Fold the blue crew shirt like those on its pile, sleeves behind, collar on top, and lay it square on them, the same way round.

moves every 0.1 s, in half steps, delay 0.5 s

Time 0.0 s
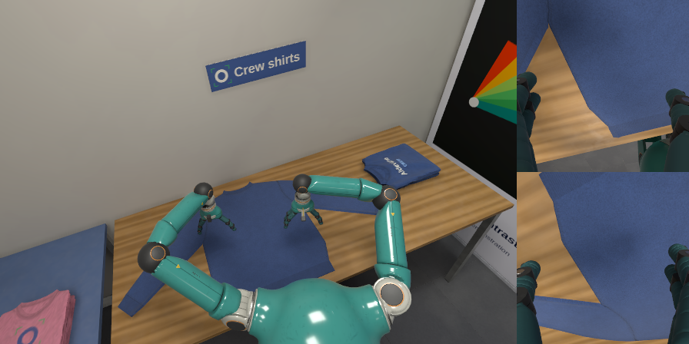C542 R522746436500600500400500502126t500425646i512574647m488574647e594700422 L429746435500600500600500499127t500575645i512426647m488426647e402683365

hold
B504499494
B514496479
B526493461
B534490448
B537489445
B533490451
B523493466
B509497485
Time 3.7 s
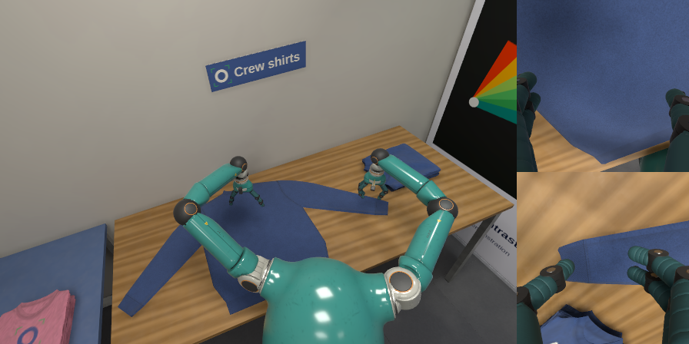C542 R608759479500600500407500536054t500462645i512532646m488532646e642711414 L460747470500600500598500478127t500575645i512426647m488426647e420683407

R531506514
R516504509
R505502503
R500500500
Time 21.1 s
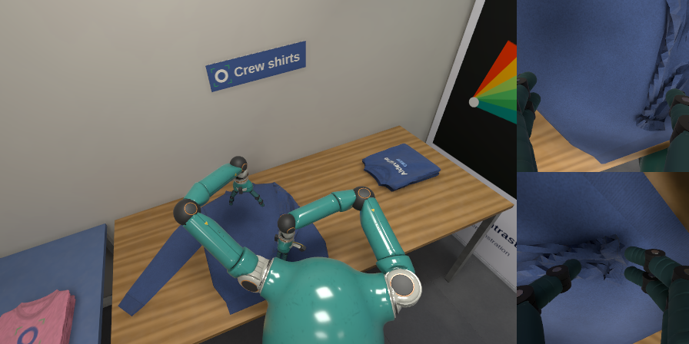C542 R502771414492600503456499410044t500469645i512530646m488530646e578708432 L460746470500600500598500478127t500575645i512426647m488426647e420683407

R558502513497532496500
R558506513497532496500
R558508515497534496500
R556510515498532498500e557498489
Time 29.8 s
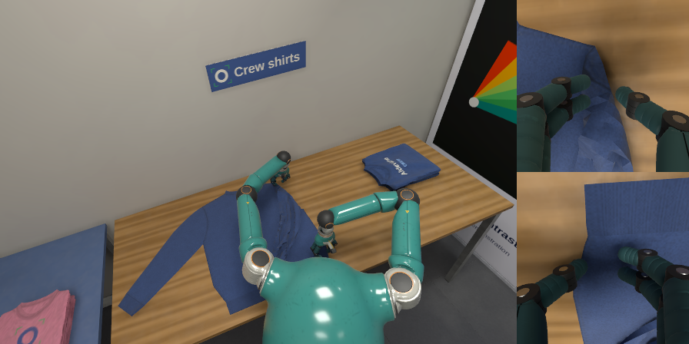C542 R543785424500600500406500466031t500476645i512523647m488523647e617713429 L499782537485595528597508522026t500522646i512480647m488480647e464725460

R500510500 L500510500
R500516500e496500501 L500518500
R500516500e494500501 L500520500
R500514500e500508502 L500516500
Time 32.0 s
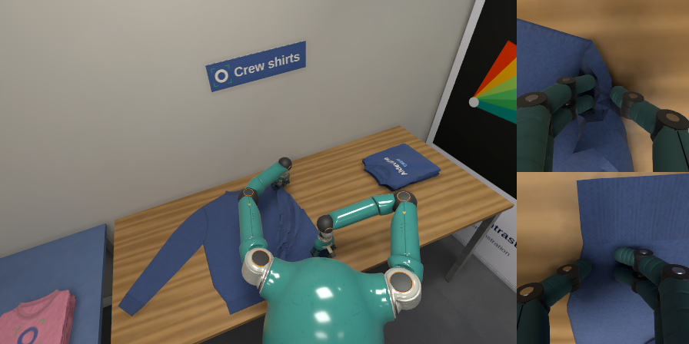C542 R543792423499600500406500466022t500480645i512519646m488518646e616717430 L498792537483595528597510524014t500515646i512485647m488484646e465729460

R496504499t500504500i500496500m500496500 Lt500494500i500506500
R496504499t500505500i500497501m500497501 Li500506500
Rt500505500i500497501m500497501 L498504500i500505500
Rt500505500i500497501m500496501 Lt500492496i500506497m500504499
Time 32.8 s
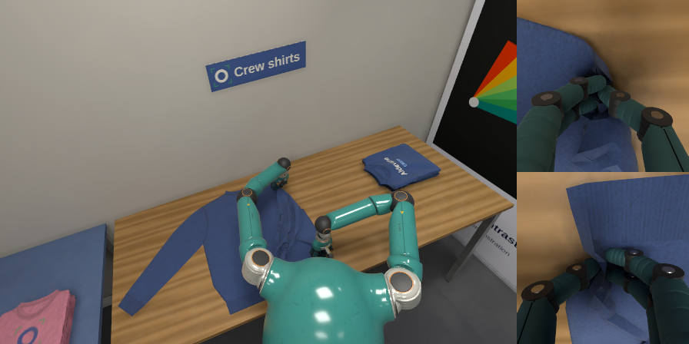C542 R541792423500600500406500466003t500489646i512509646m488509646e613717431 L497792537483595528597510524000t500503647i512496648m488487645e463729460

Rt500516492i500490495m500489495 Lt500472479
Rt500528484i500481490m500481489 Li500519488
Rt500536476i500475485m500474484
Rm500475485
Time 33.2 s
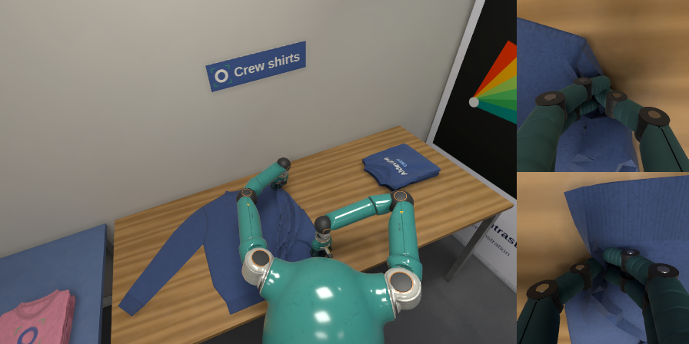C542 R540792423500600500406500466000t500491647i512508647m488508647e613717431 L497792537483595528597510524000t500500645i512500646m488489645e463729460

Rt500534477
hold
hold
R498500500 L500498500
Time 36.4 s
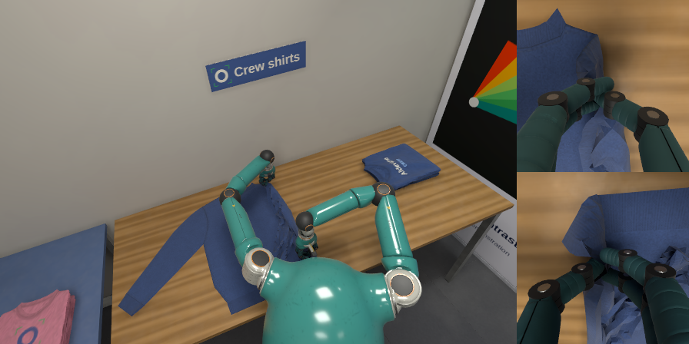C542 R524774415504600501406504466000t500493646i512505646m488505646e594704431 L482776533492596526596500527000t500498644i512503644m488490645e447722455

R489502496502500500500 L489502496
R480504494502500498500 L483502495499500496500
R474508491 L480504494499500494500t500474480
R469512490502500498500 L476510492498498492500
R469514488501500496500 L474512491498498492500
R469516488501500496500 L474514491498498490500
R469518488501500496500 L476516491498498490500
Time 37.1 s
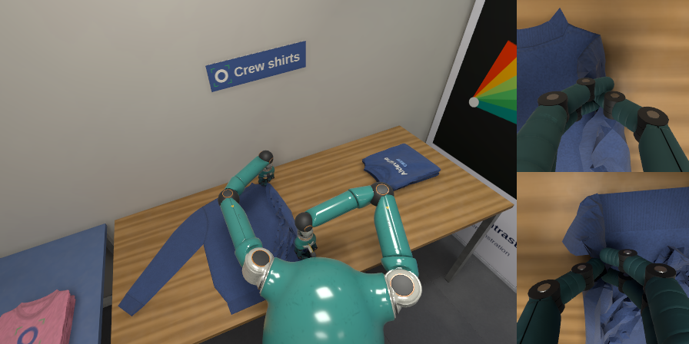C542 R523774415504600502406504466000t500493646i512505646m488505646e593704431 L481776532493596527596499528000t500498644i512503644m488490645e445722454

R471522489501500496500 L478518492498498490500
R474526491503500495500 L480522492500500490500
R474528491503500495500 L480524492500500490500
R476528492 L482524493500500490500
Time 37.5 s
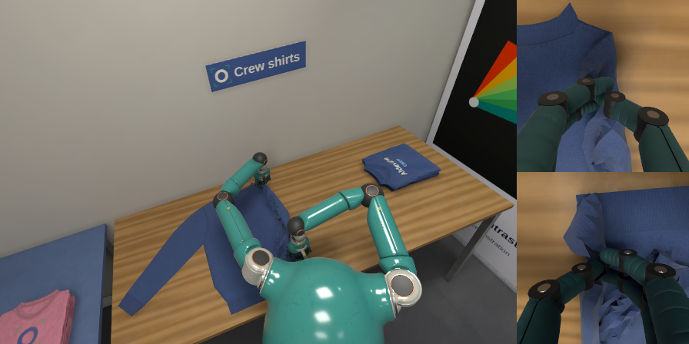C542 R516777412507600502406507466000t500493646i512505646m488505646e584705431 L476778531498597526595494529000t500498644i512503644m488490645e440723452

R480528494502500498500 L485522495500500492500
R485526497502500498500 L491520494503500493500e481502487
R489520498 L493514495503500493500e486498491
R495514497 L493510497
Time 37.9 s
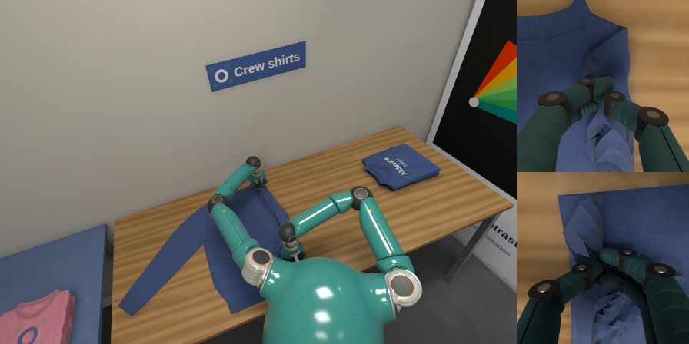C542 R509782410511599504407512466000t500493646i512505646m488505646e572708430 L471783529506597525594486530000t500498644i512503644m488491645e433725448

R498506498500500500500 L498506498500502498500
hold
L500500500500500500500
hold
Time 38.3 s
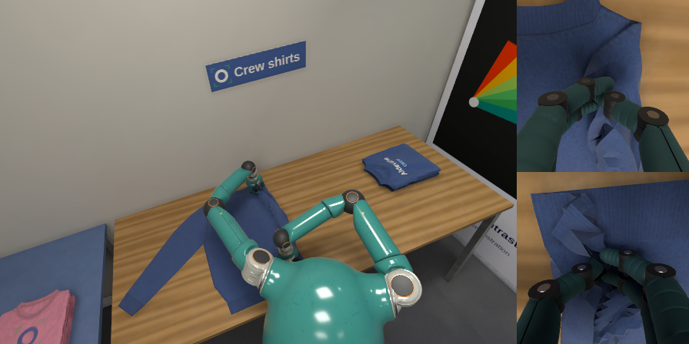C542 R506787409512599505407513466000t500493646i512505646m488505646e568710430 L469787527511596526593481530000t500498644i512503644m488491645e429726446

hold
hold
hold
hold
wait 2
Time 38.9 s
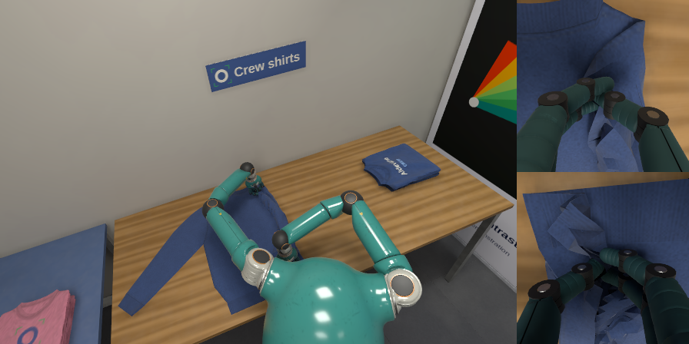C542 R506789409513599505407514466000t500493646i512505646m488505646e567711430 L468788527513596526593480530000t500498644i512503644m488491645e428726445

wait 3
Rt500529480i500479488m500479488 Lt500478483i500515490m500518491
Rt500512491i500494495m500494495 Lt500496494i500499497m500506497
Rt500490498i500512500m500512500 Lt500518501i500482502m500492501
Rt500482500i500519501m500519501 Lt500524502i500479502m500486502
Rt500480501i500521502m500521502 Lt500528503i500478504m500484503
Rt500487501i500513501m500513501 Lt500519503i500483503m500490502
Rt500496500i500504500m500505500 Lt500506501m500496501
hold
Rm500499500 Lm500501500
hold
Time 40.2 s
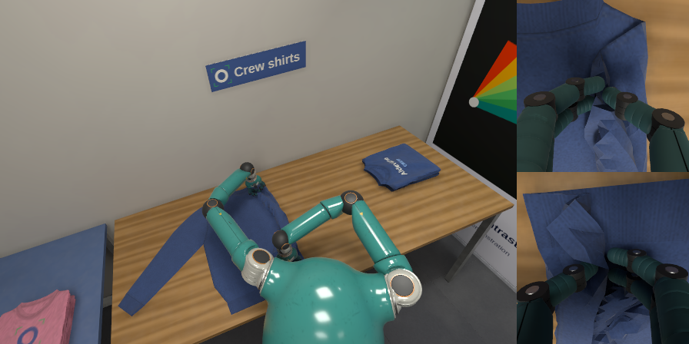C542 R506789409513599505407514466017t500482645i512517646m488516646e567711430 L468788527513596526593480530011t500514644i512489645m488483646e428726445

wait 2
L500498500
R500498500
R500494500 L500494500
R500490500 L500490500
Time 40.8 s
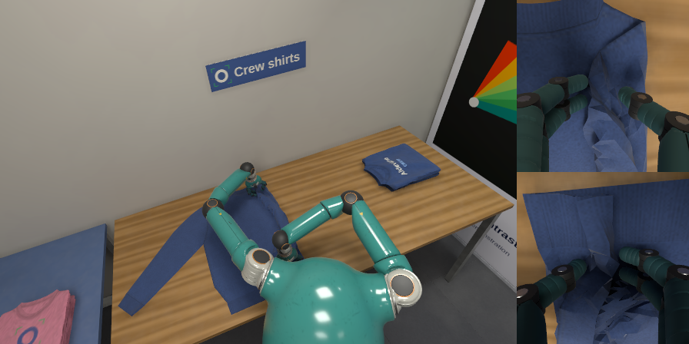C542 R506789409513599505407514466033t500474645i512524647m488524646e567711430 L468788527513596526593480530031t500525646i512477647m488477647e428726445

R500488500 L500486500
R500484500 L500484500
R500480500 L500480500
R500476500e499480494 L500476500
R500480500 L500478500
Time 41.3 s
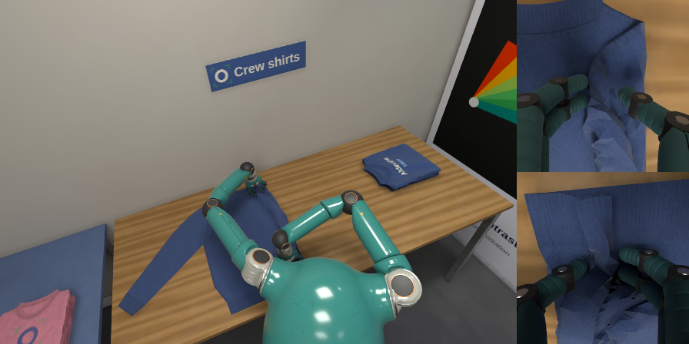C542 R506788409512599505407513466033t500474645i512524647m488524646e567711430 L468787527513596526593480530031t500525646i512477647m488477647e428726445

R500490500
hold
hold
R505484505498498500500 L502494498
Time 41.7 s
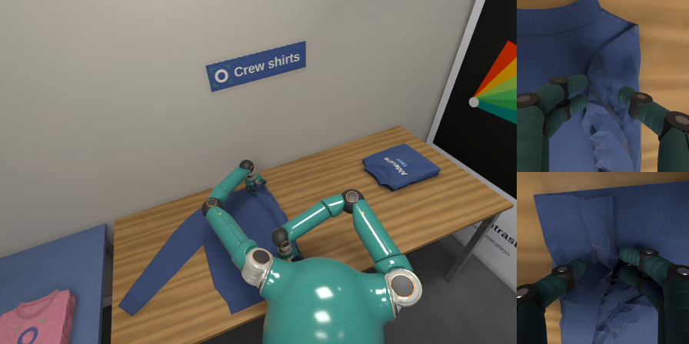C542 R506784409513599505407514466033t500474645i512524647m488524646e567709429 L468784527513596526593480530031t500525646i512477647m488477647e428725445

R512468510499496504500 L505484495498500502500
R522456516498494509500 L508472490497498507500
R529450523496490509500 L513468485495498507500
R541460533495488507500 L515464483496498509500
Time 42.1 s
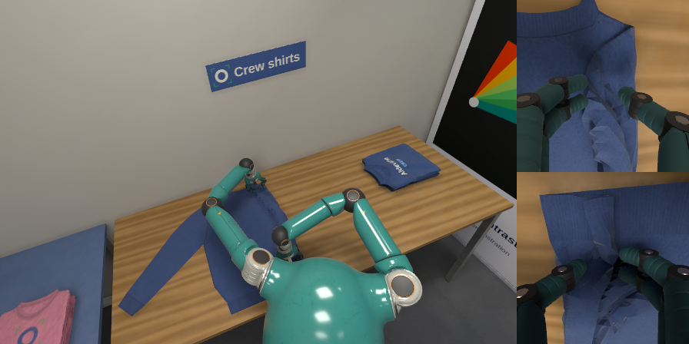C542 R506782409512599505407513466033t500474645i512524647m488524646e567707429 L468781527513596526593480530031t500525646i512477647m488477647e428724445

R553474541497484505500 L518464480494498509500
R562482547498484502500 L522470477494498509500
R570484554498484502500e586504501 L526478478492498510500
R576488556498482502500e595504496 L530482478492498512500
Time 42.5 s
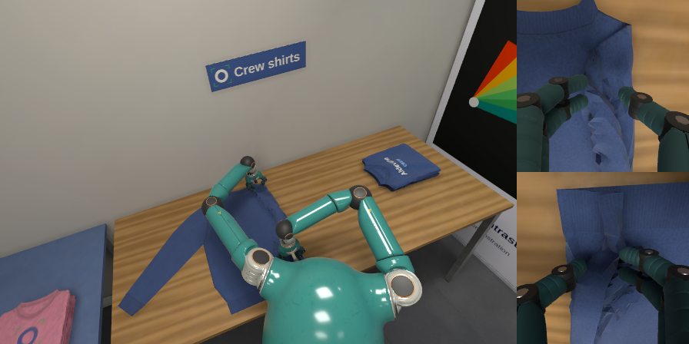C542 R509775412508600504408509463033t500474645i512524647m488524646e573705430 L470777526510596525594483531031t500525646i512477647m488477647e429722445

R581490559498482502500 L534484477490498512500
R583492561498484502500 L538486474490498512500
R584492563498484502500 L540486474490498512500
R582494563498482502500 L542490473490498512500
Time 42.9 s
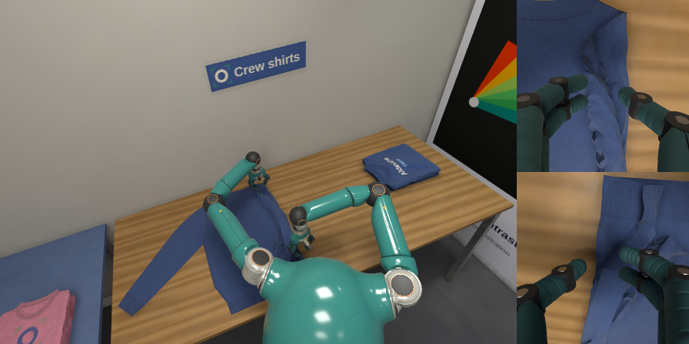C542 R521769421504600502412505452033t500474645i512524647m488524646e589704431 L474770521503598521594490533031t500525646i512477647m488477647e431719446

R580494564500482502500 L546490475490498510500
R577494562502482502500e564506473 L546492475490498510500
R575492561503484504500 L546492473490498512500
R573492559503484505500 L543494471490498512500
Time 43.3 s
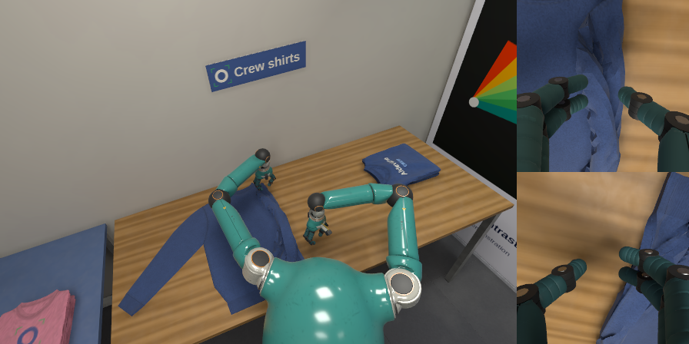C542 R538767433501600501419502441033t500474645i512524647m488524646e610707430 L481767516494599514594501534031t500525646i512477647m488477647e437717449

R573494559505482505500 L544496473490498512500e543490512
R573494561507482505500 L541500471490498512500e543486510
R573496561507484505500 L541500471490500512500e542486508
R571496561505484505500 L537504472490500512500e544484508
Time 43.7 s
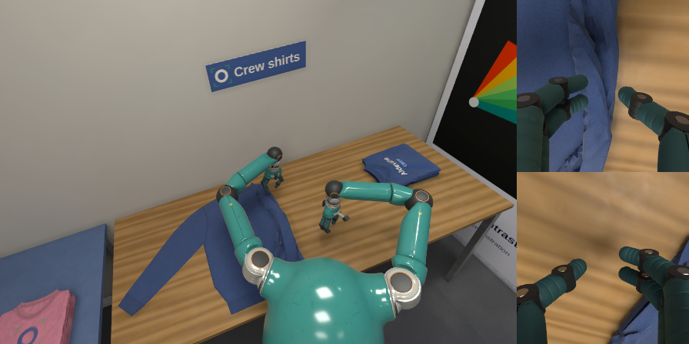C542 R555765447499600501428500431033t500474645i512524647m488524646e626710425 L490765510485599507593511535031t500525646i512477647m488477647e445715453

R569494562505484505500 L537506472490498512500e548482507
R564498557505484505500 L537510470490498512500e548482505
R556498548505486505500 L537512468490500512500e550488506
R542496537505490503500 L537512468490500512500e549486502
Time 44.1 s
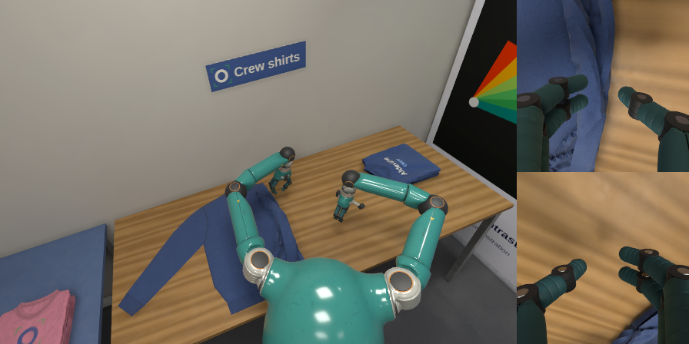C542 R571764460494600504437499422033t500474645i512524647m488524646e637713419 L499764503476597500591522535031t500525646i512477647m488477647e454713456

R529502525502494502500 L535518469488500513500e556490503
R515500513 L531516473490500512500e551486498
L528514476492500510500e547490499
R500500500 L521512482495500507500e532494498
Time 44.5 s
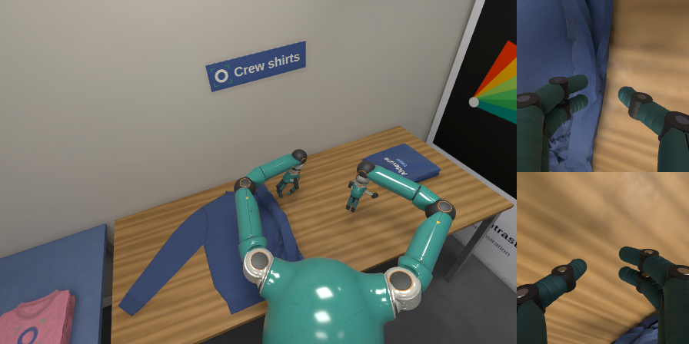C542 R586763472489599506447499415033t500474645i512524647m488524646e642715415 L507766497467594493588533534031t500525646i512477647m488477647e464710458

L514508487497498505500e520498498
Le512498500
L502500498
hold
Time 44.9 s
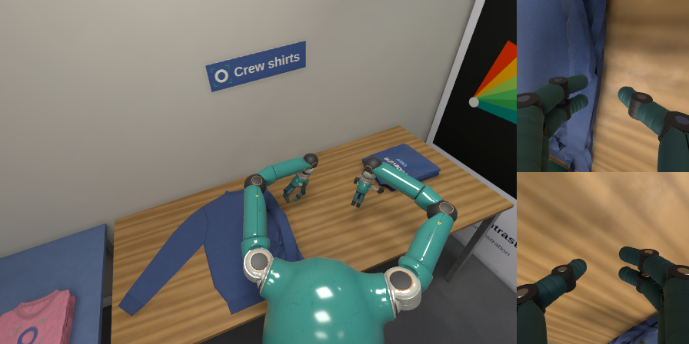C542 R591763477487599507450500413033t500474645i512524647m488524646e643716414 L515769490458590486584544531031t500525646i512477647m488477647e478706458

hold
L496506499498500502500
L493512495e504494499
L488518492498500502500e500490498
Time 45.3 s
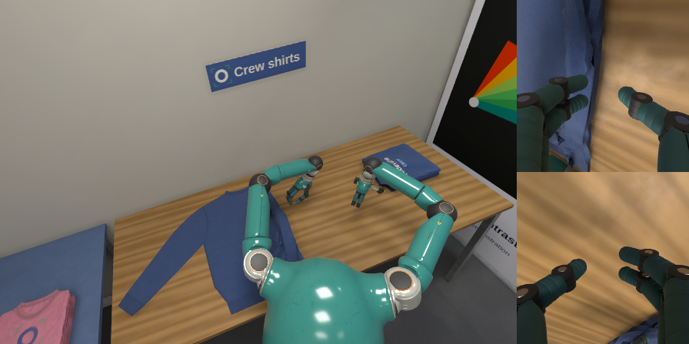C542 R591763477488599507450500413033t500474645i512524647m488524646e643716414 L516770488456588484583547531031t500525646i512477647m488477647e480706458

L486522491499502504500e496496499
L482530489499500504500e490506502
L479532488499500504500
L477534486497500507500
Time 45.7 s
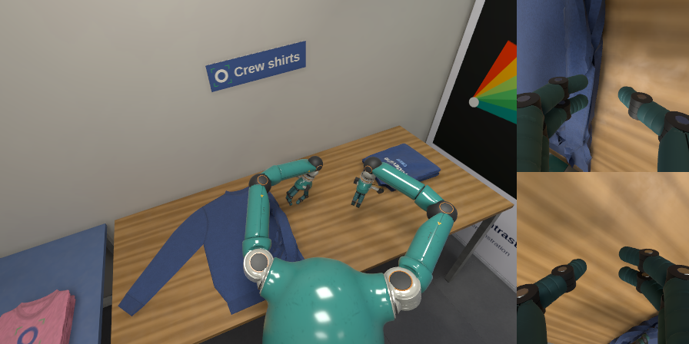C542 R591763477488599507450500413033t500474645i512524647m488524646e643716414 L516771488455588483582548531031t500525646i512477647m488477647e480706458

L477534488497500507500
L482530489
L484526491498500502500
L486520493
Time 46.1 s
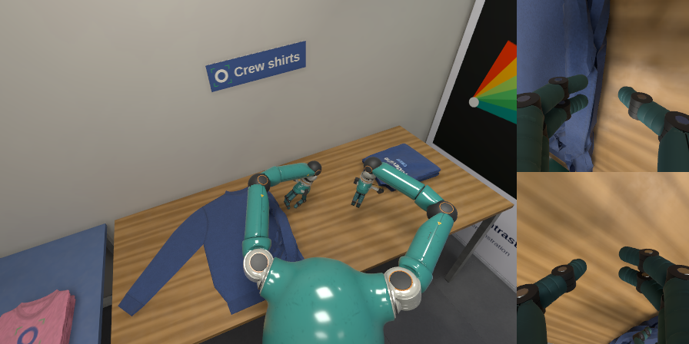C542 R591763477488599507450500413033t500474645i512524647m488524646e643716414 L512777486453587483581550530031t500525646i512477647m488477647e480705457

L491514496
hold
hold
L500500500
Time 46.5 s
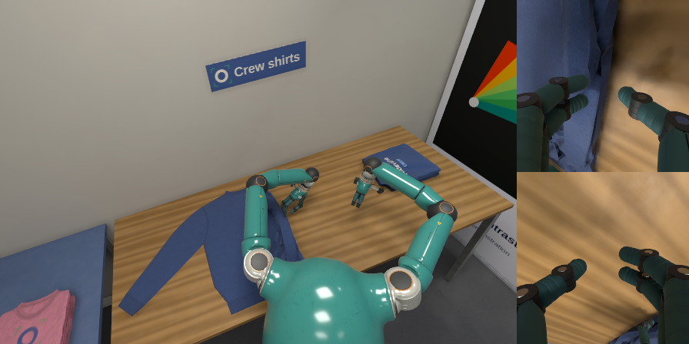C542 R591763477488599507450500413033t500474645i512524647m488524646e643716414 L508783483450585481579553529031t500525646i512477647m488477647e477708458

hold
L498500502
L496500509
L493498518
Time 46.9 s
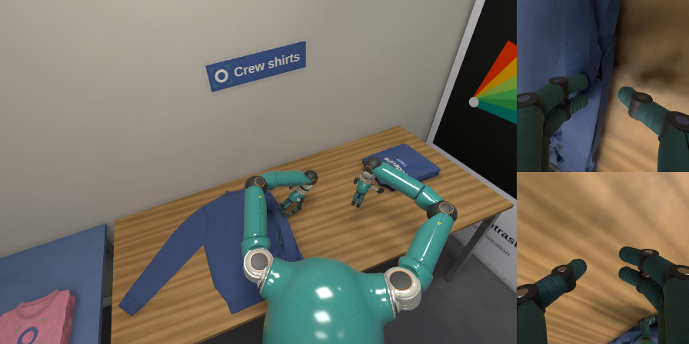C542 R591763477488599507450500413033t500474645i512524647m488524646e643716414 L506786482449584481579554529031t500525646i512477647m488477647e476710459

L488498521
L483500520
L482502512
L482500503
L483500497
L485500495
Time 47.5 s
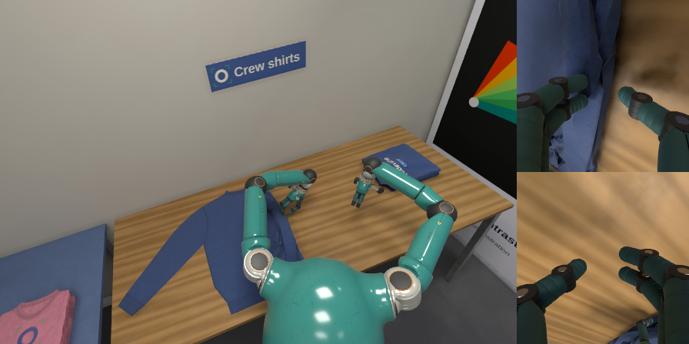C542 R591763477488599507450500413033t500474645i512524647m488524646e643716414 L505786485449584481579554529031t500525646i512477647m488477647e476710459

L491500498
hold
L500500500
hold
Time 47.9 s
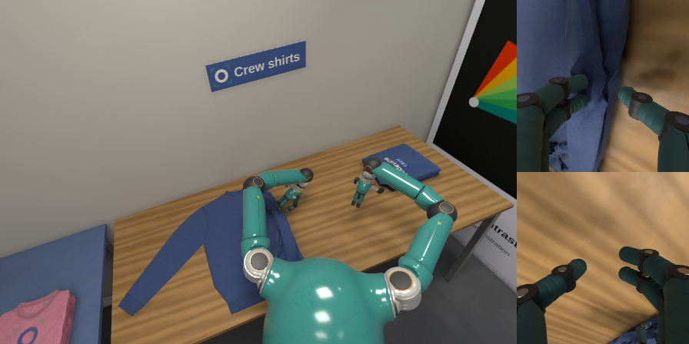C542 R591763477488599507450500413033t500474645i512524647m488524646e643716414 L501786486449584481579554529031t500525646i512477647m488477647e473710459

hold
hold
L498500500t500495500i500505500m500505500
L498502498t500494500m500506500
L498502498t500494500i500505500m500506500
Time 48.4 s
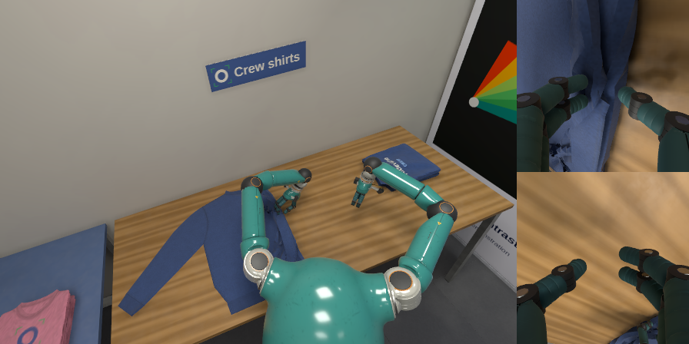C542 R591763477488599507450500413033t500474645i512524647m488524646e643716414 L500786486449584481579554529031t500525646i512477647m488477647e472710458

L496500499t500494500i500505500m500506500
Lt500494500i500505500m500506500
L498500500t500494500i500505500m500506500
L498500498t500494500i500506500m500506500
Lt500494500i500506500m500506500
L498500498t500494500i500506500m500506500
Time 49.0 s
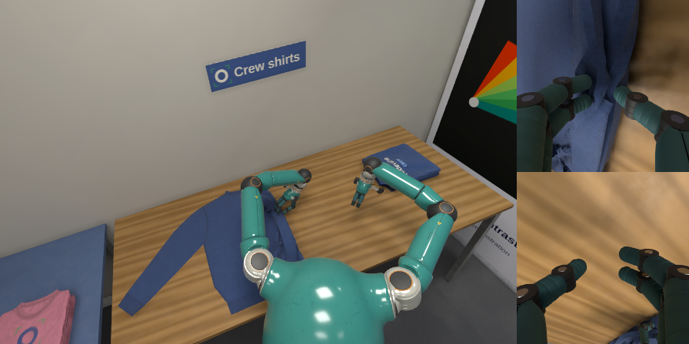C542 R591763477488599507450500413033t500474645i512524647m488524646e643716414 L499786486449584481579554529021t500519646i512481647m488482647e471710458

Lt500494500i500506500m500507500
L498500500t500494499i500506499m500507499
Lt500493499i500507499m500508499
Lt500497499i500507499
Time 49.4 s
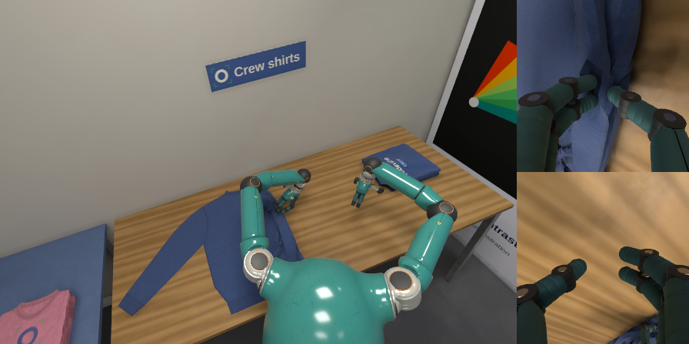C542 R591763477488599507450500413033t500474645i512524647m488524646e643716414 L499786486449584481579554529009t500513646i512487647m488488647e470710458

Li500507499m500504498
Lt500489495i500507497m500510496
Lt500476487i500516491m500519490
Lt500465478i500523485m500528484
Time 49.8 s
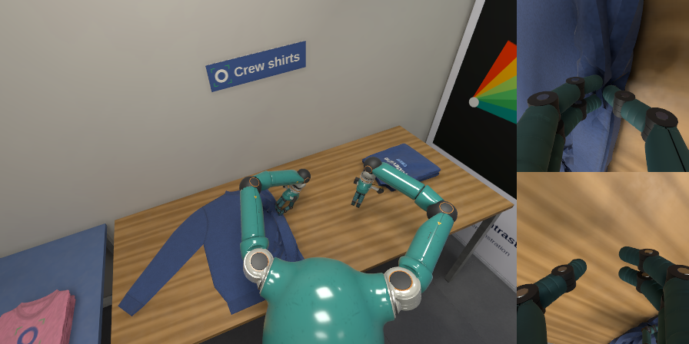C542 R591763477488599507450500413033t500474645i512524647m488524646e643716414 L498786486449584481579554529000t500509647i512492648m488493649e470709458

Lt500463475i500525484m500529482
Li500524486
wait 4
L496494499502500498500
L493488497503500493500
L487480494506500487500
L482476493507500482500
L478476494508500478500
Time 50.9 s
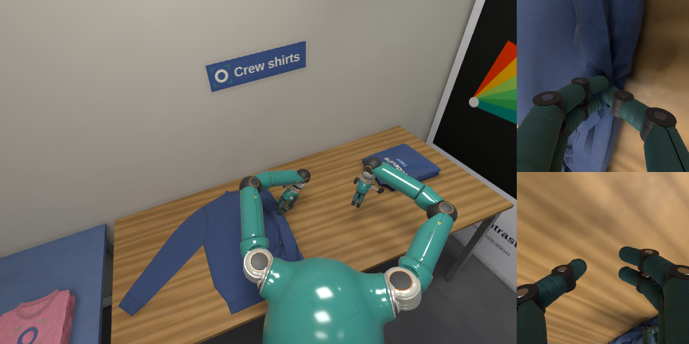C542 R591763477488599507450500413033t500474645i512524647m488524646e643716414 L498786486449584481579554529000t500507647i512497646m488495648e470709458

L476478492509500474500
L476482491509500474500i500523486
L476486491509500474500
L476490491508500478500e434490466
